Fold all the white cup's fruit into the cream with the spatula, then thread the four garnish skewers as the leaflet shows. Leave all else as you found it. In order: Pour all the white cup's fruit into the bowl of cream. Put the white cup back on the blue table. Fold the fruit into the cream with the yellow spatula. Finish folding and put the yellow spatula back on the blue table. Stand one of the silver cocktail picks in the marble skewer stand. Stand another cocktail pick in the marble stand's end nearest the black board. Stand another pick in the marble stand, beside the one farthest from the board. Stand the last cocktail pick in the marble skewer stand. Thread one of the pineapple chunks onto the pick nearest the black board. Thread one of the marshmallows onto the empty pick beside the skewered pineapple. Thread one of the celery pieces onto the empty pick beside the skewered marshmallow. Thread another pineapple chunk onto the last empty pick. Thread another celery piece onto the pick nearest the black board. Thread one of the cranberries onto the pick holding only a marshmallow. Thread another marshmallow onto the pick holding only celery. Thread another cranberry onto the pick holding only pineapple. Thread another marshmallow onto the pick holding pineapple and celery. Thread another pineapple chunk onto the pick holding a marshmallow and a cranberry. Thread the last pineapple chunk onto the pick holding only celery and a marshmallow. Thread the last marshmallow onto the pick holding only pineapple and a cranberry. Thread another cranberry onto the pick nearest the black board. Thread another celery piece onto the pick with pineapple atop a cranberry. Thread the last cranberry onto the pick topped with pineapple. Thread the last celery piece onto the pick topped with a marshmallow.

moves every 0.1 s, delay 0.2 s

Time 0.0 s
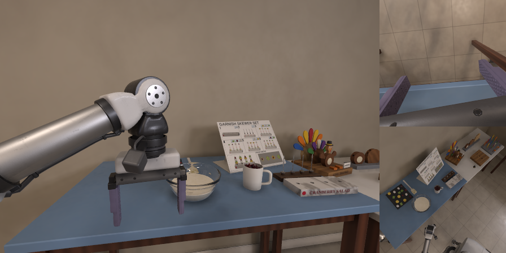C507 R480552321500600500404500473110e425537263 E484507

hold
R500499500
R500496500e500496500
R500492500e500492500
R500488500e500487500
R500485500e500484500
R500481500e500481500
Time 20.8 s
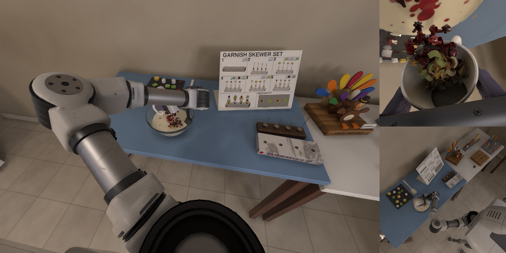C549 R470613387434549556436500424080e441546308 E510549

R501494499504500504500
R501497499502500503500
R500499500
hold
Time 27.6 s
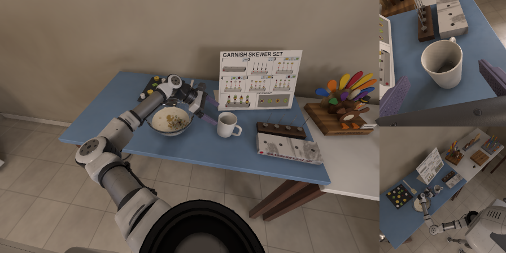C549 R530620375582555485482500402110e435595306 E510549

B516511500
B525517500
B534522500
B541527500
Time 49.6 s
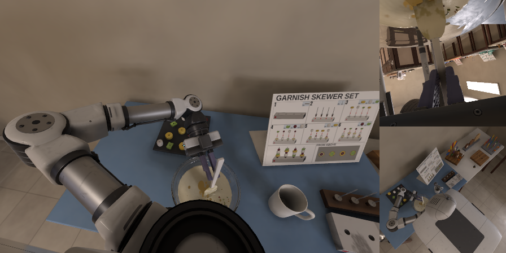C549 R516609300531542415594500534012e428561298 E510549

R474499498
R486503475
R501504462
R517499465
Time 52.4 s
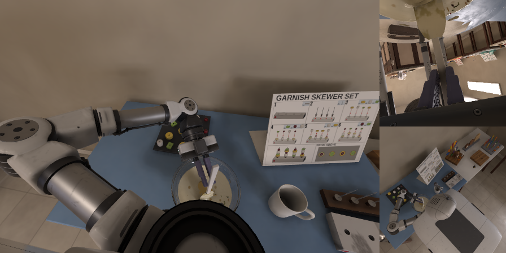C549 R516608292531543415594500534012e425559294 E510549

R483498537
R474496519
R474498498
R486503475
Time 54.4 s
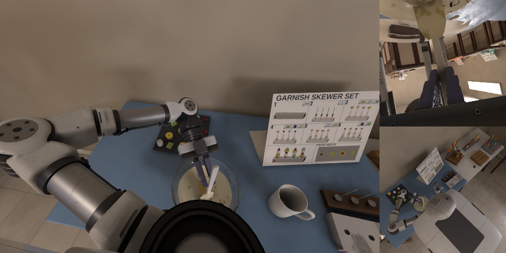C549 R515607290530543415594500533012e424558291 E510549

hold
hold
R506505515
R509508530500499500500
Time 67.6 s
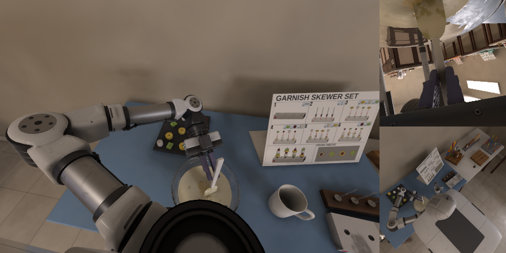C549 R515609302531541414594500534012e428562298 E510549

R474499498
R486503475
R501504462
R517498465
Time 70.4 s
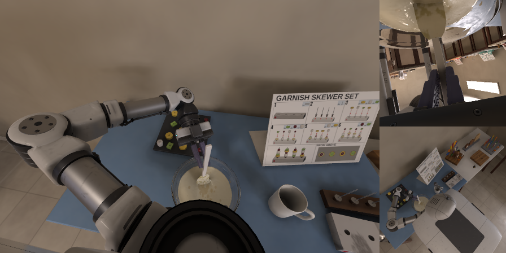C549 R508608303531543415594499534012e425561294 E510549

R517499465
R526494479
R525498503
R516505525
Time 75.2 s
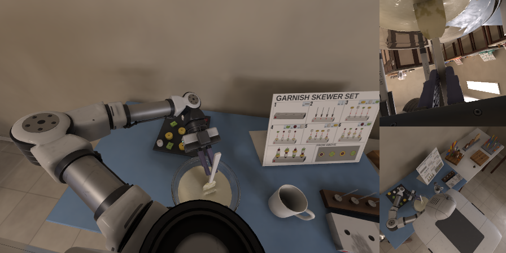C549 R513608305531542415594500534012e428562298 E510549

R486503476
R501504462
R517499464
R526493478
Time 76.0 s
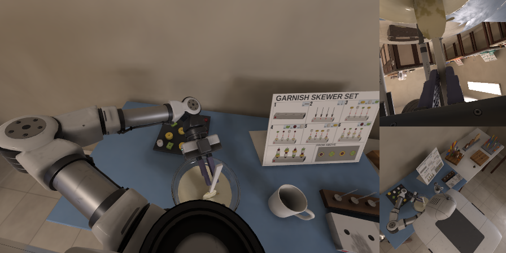C549 R517609296530542415594500534012e427561296 E510549

R475496519
R474498498
R485503475
R501505462e488501479
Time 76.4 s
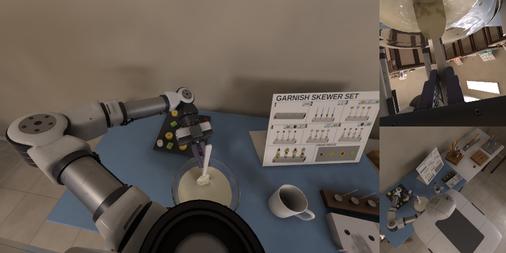C549 R509608304531542415594499534012e426561294 E510549

R517499465e496500492
R526492476e502498504
R519493488
hold
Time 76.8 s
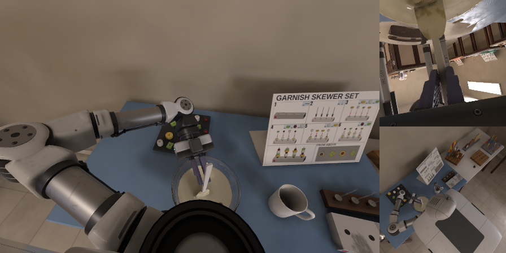C549 R515607290530543415594500533012e423561290 E510549

hold
hold
hold
R507505515
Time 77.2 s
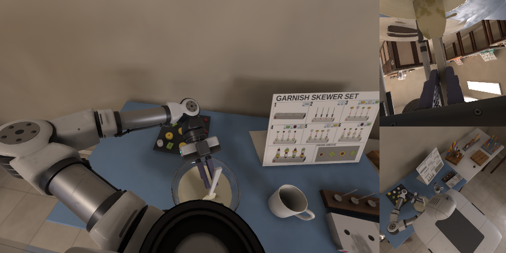C549 R515607290531542415594500534012e424561291 E510549

R510508530499499500500
R498504539
R483498537
R474496519
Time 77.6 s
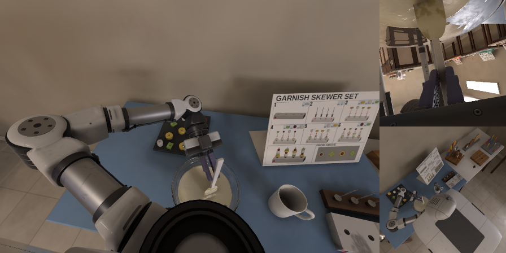C549 R516609300531541415594500535012e427563297 E510549

R474498497
R486502475
R501504462
R517499465
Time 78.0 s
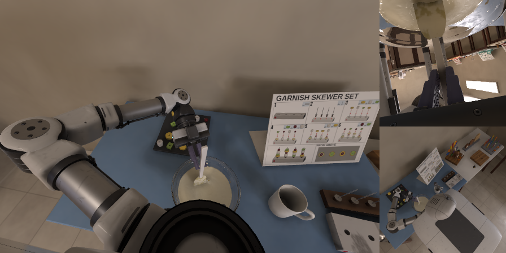C549 R508609299532542415594500535012e424562291 E510549

R527494479
R525498503
R515505525500500500500
R498503538
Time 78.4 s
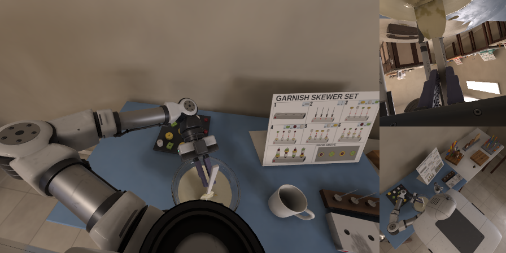C549 R517608294531542415594500534012e425561293 E510549

R483498537
R475496519
R474499497
R486503475
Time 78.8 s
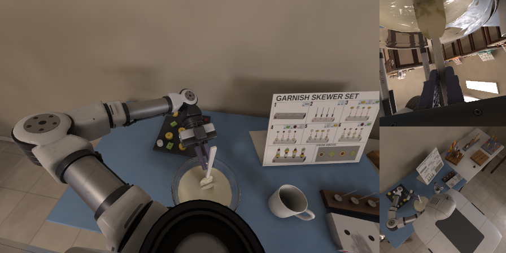C549 R511608305531542415594500535012e427562297 E510549

R501504462
R517499465
R526493479
R524498503
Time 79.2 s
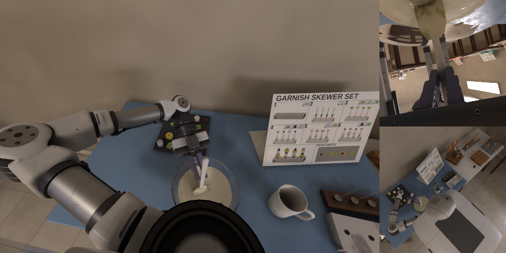C549 R512608292531542415594500534012e423561289 E510549

R515505525
R499504538
R483498537
R474496519
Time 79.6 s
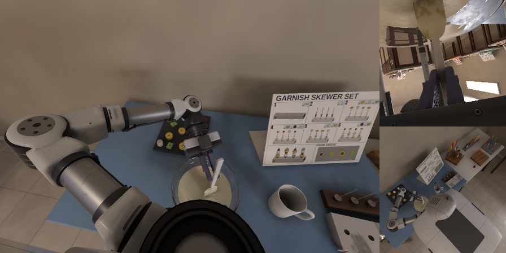C549 R515609302531542415594500534012e427562298 E510549

R474498498
R486502475
R501504462
R517499465
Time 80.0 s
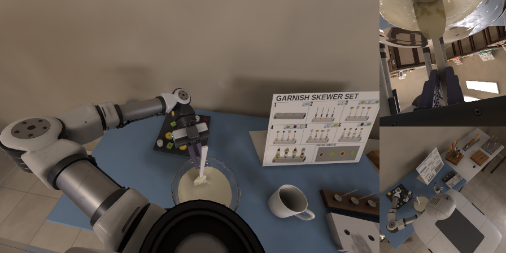C549 R508609298531542415594500534012e424562292 E510549

R526494479
R525498503
R516505525
R498503537
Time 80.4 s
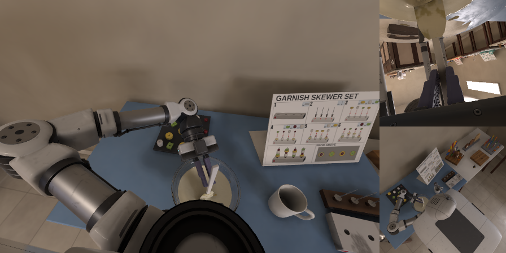C549 R516608292531542415594500534012e425561293 E510549

R483498537
R474496519
R474499498
R486503475
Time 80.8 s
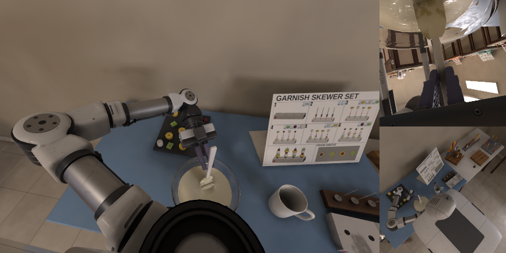C549 R511608305531542415594500535012e427562297 E510549

R501504462
R517498465
R526493479
R525498503
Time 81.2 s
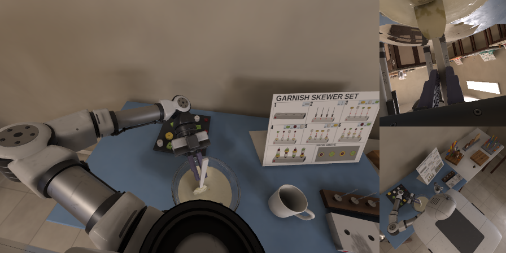C549 R511609293531542415594500534012e423561289 E510549

R516506525
R498504537
R483498537
R475496519
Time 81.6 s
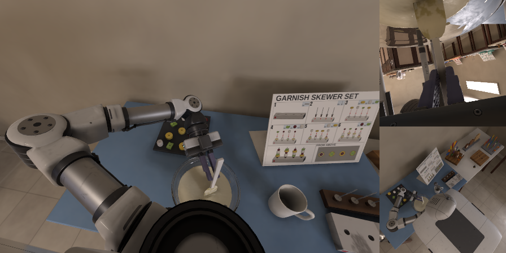C549 R516609300531542415594500534012e427562298 E510549

R474498498
R485502475
R501504462
R517499465
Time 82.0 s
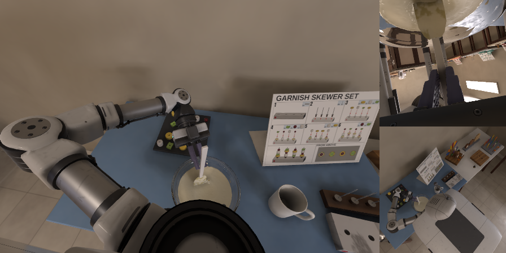C549 R508609301532542415594500535012e424561292 E510549

R527494479
R525498503
R515505525
R498503537
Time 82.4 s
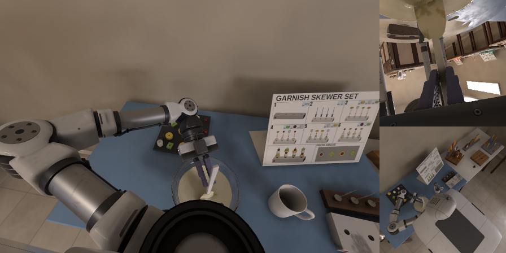C549 R517608294531542415594500534012e425561294 E510549

R483498537
R475496519
R474498498
R486502475
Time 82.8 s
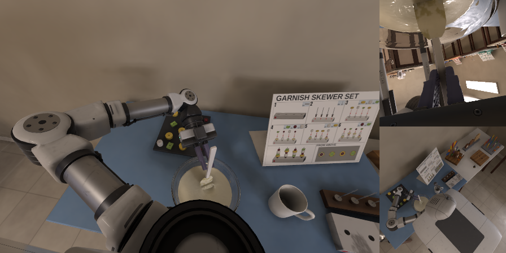C549 R510608305531542415594500535012e427562297 E510549

R501504462
R517499465
R526494479
R525499503
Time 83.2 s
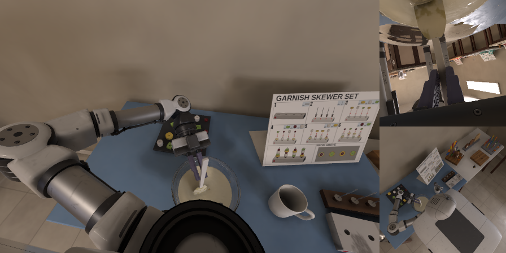C549 R511609293531542415594500534012e423561289 E510549

R515506525
R498503537
R483497537
R475496519
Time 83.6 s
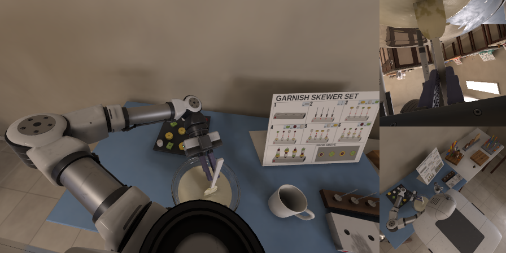C549 R516609300531542415594500534012e427562298 E510549

R474498498e488500481
R486502475
R501504462
R517499465
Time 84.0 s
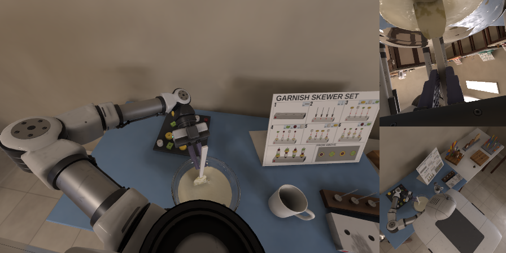C549 R508608301532542415594500535012e424562292 E510549

R525493476
R519493488
hold
hold
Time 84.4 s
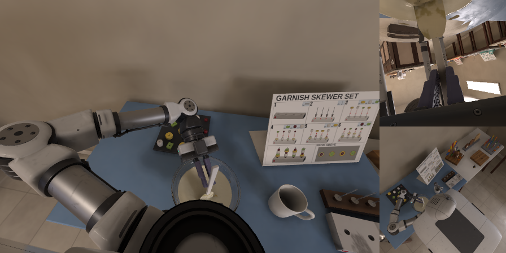C549 R515607290531542415594500534012e424561291 E510549

hold
hold
R506505515
R509509530
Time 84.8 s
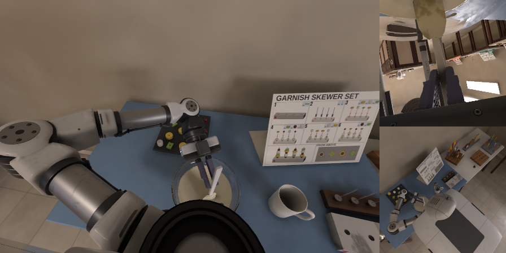C549 R515607290531542415594500534012e424561291 E510549

R498505539500501500500
R483498537
R474496519
R474499497
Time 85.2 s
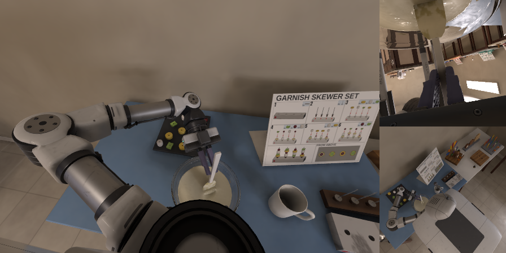C549 R514608304531542414594500534012e428563298 E510549

R486503475
R501504462
R517499465
R526494478
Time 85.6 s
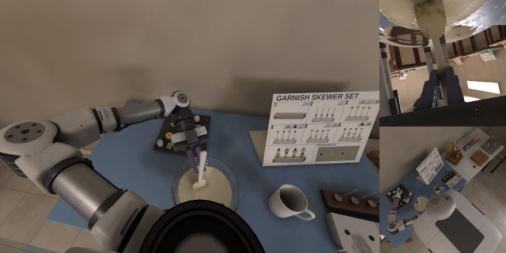C549 R509609296531542415594500534012e423562290 E510549

R525498503
R515505525
R498503538
R483497537
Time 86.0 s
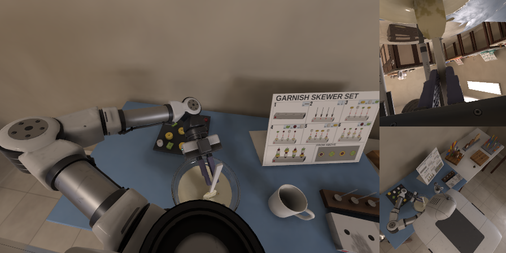C549 R517609298530542414594500533012e427562296 E510549

R475496519
R474499498
R486503475
R501504462
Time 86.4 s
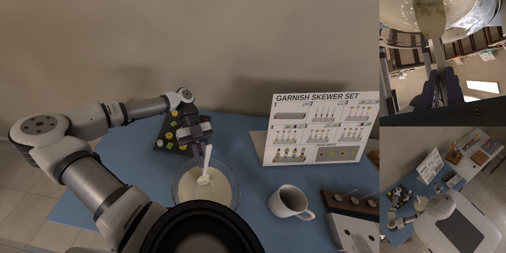C549 R509608304531542415594500534012e426562295 E510549

R517499465
R526493479
R524498503
R515505525
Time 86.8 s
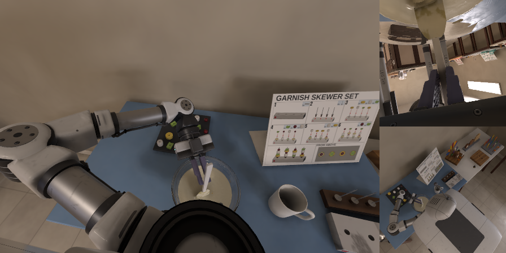C549 R514608291530542415594500533012e424561291 E510549

R499503537
R484498537
R474496519
R474498498
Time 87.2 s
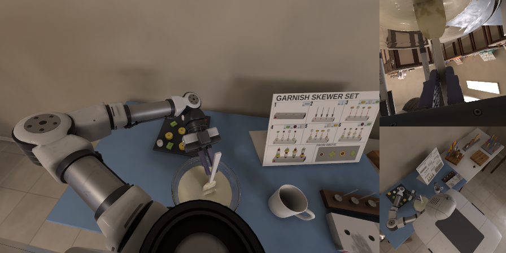C549 R514608304531542414594500534012e428563298 E510549

R486503475
R501505462
R516499465
R526493479
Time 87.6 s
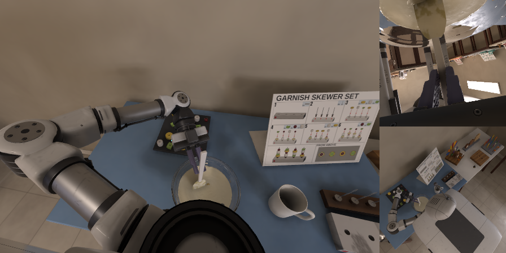C549 R509609296531542415594500534012e423562290 E510549

R525498503
R516505525
R498503537
R483498537
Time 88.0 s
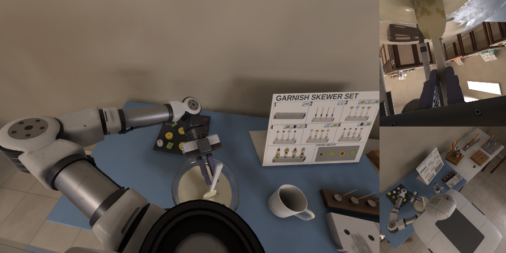C549 R517609296530542414594500533012e427562297 E510549

R474496519
R474498498
R486503475
R501505462
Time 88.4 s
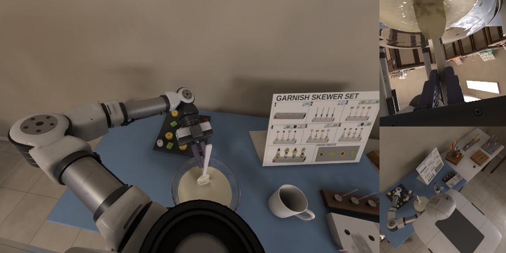C549 R509608304531542415594500534012e426562294 E510549

R517499465
R526493479
R524498503
R515505525
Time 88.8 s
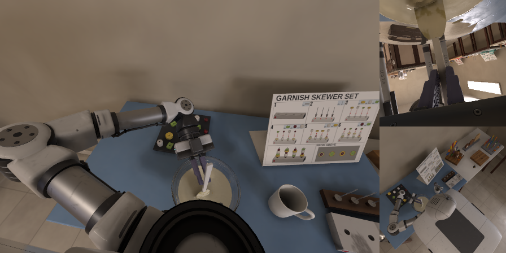C549 R515608291530542414594500533012e424561291 E510549

R499503537
R484498537
R474496519
R474498498
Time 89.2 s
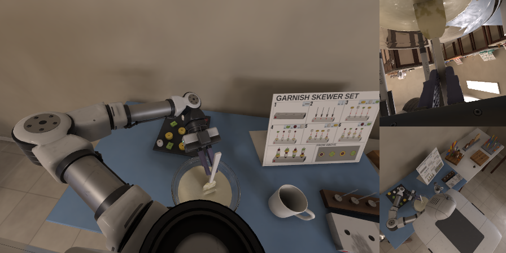C549 R513608305531542415594500534012e428562298 E510549

R486503475
R501505462
R517499465
R526493479e502500505
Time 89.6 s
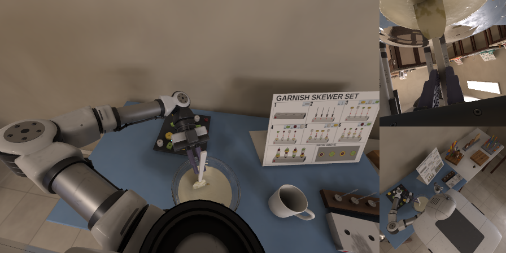C549 R509609296531542415594500534012e423562290 E510549

R524498503
R515505525
R499503537
R484497537
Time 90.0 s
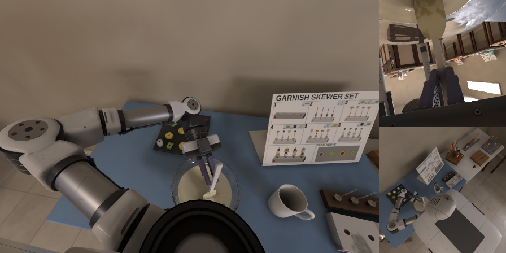C549 R517609298530542414594500533012e427563296 E510549

R474496520
R474499498
R486503475
R501504462
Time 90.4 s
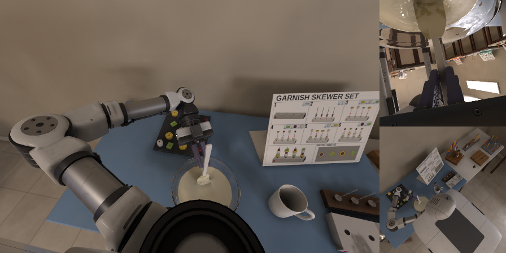C549 R509608304531542415594500534012e426563294 E510549

R517499465
R525492478
R521487500
R510484517
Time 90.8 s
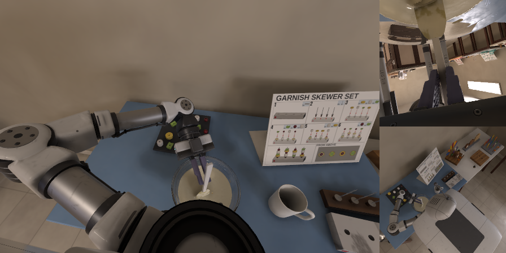C549 R514608291530542415594500533012e424561291 E510549

R498476521
R490469516
R490467507
R494470501
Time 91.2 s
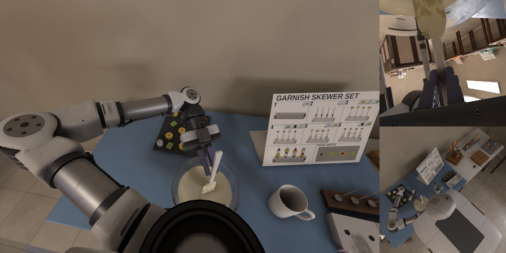C549 R514596298531542415594500534012e426557293 E510549

R497477500
R499483500
R500491500
hold
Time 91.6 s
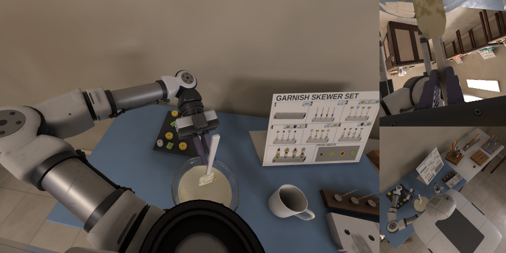C549 R512587298530542415594500534012e426551290 E510549

hold
hold
R501500500
R505503499500500502500
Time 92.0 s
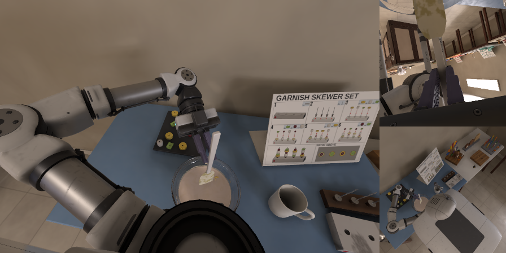C549 R512587298531542415594500534012e426551290 E510549

R511506499499500504500
R520510498498500506500
R527513498497500508500
R531514498497499510500
